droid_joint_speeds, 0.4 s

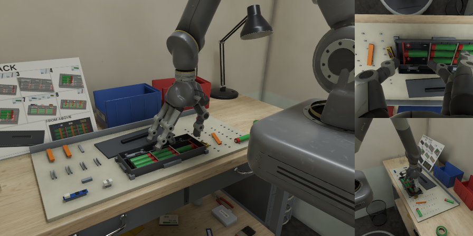R joints 10 28 15 128 -25 30 -70, 474 24 70, 0 -1 -100, 16 99 -1, 69, tips 0 -47 176, 30 108 170, 0 45 178, -30 105 172. Torso joints 834. Base. Camera -79 515 436, 71 -59 -39, -64 -77 1

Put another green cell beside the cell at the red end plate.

[0.57, 0.16, 0.20, -0.42, -0.13, 0.36, -1.07, 0.54, 0.000, 0.000, 0.000, 0.000, 0.021, -0.018, 0.000, 0.000, 0.000, 0.000, 0.029, -0.021, 0.000, 0.000, 0.000, 0.000]
